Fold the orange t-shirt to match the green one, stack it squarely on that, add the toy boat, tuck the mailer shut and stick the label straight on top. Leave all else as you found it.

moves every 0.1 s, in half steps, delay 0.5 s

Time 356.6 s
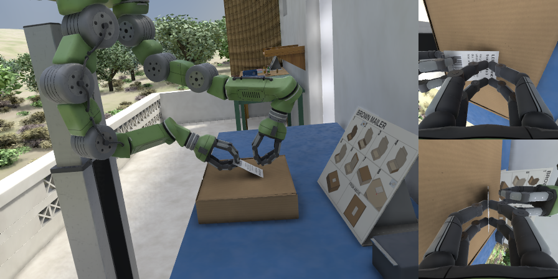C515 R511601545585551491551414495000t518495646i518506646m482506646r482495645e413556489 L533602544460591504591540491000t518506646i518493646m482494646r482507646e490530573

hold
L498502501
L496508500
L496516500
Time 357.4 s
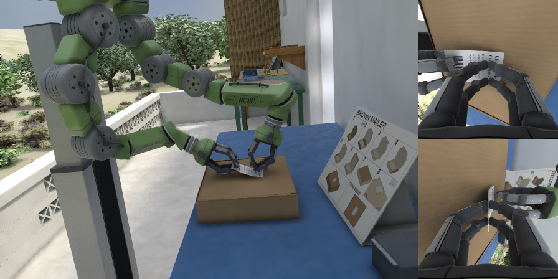C515 R510605546585552492552415494000t518495646i518506646m482506646r482495645e414556489 L530606544460591504591540491000t518506646i518493646m482494646r482507646e487533574

L498506501
L498506501
Lt500489495i500517491m500517491r500483492
Lt500479488i500531480m500531480r500471481
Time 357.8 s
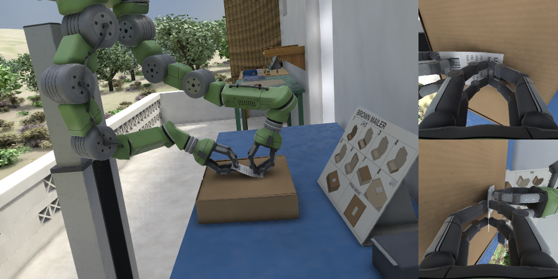C515 R510605546585552492552415494000t518495646i518506646m482506646r482495645e414556489 L529610544460591504591541491000t518506646i518493646m482494646r482507646e487534574

Lt500475484i500537474m500536474r500465475
hold
Rt500509496i500486493m500487494r500510496 Lm500535475
Rt500503499i500495498m500495498r500504499 Lt501476485
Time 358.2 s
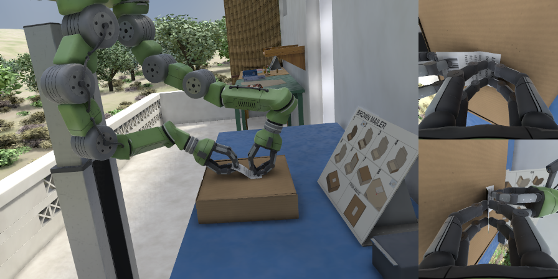C515 R510605546585552492552415494000t518495646i518506646m482506646r482495645e414556489 L529610543460591504591540491000t518505645i518493646m482494646r482507645e487534574

Rt500499500i500501500m500501500r500499500 Lr500466476
Rt500499500m500501500r500499500 Lm500536475r500465476
Rt500498500i500502500m500502500r500498500
Rt500497500i500502500m500502500r500497500 Lt500476485
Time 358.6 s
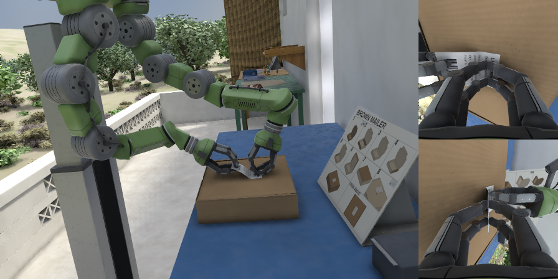C515 R510605546585552492552415494000t518495646i518506646m482506646r482495645e414556489 L529611543460591504591540491000t518503644i518494645m482496645r482505644e487534574

Rt500493500i500506500m500506500r500493500
Rt500492500r500492500
Rt500492500i500505500m500505500r500491500
Rt500494500r500493501 Li500537474
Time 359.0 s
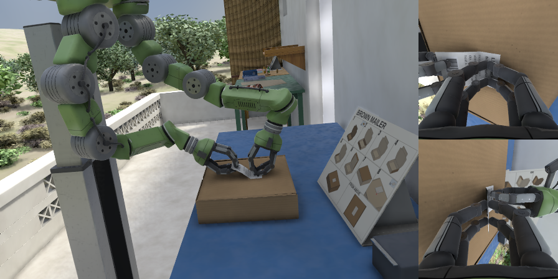C515 R510605546585552492552415494000t518494646i518508646m482507646r482494646e414556489 L529611543460592504591540491000t519503644i518494646m482496645r482505644e487534574

Rr500495501
Ri500499500m500499500r500498501
Rt500507498i500491497m500491497r500509497
Rt500513496i500484494m500484494r500517494
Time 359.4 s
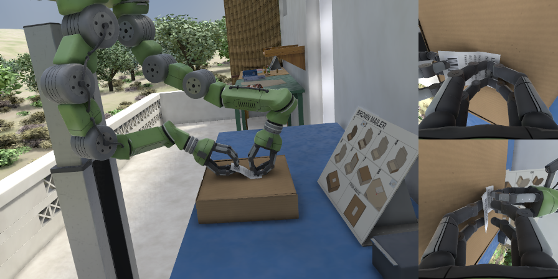C515 R510605546585552492552415494011t518486646i518513646m482513646r482487646e414556489 L529611543460592504591540491000t518503645i518494646m482496645r482505645e487534574

R498502501t500514495i500482492m500483492r500519492
R492500501t500509497i500488495m500488495r500514495
R486498502t500504500i500495499m500495499r500507498 Lt500476485
R477498503t500501500i500499500m500499500r500503499
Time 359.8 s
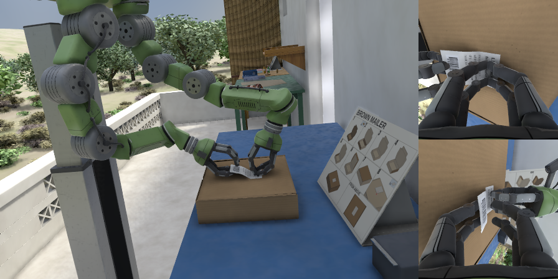C515 R510605546585552492552415494016t518482646i518514646m482514646r482482646e414556489 L529611543460592504591540491000t518503645i518494646m482496645r482505645e487534574

R470498502t500499501i500501501m500501501r500501500
R467496504t500498501i500502501m500502501r500499501
R466494502t500497501i500503501m500503501r500497501
R467490499i500504501m500504501r500497501 Lm500536474
